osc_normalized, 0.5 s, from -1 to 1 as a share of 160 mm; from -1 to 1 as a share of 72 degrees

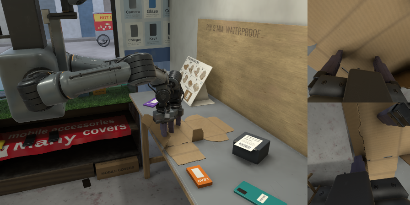R 523 -81 59, 0 0 -100, 100 5 0, 0. L 629 44 15, 0 0 -100, -70 -71 0, 86. Base. Camera 207 -1049 637, 25 89 -37, 96 -28 -3

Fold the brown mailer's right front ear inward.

[-0.383, -0.206, -0.137, 0.007, -0.110, 0.000, 1.00, 0.000, 0.000, 0.000, 0.000, 0.000, 0.000, -0.84, 0.000, 0.000, 0.000]
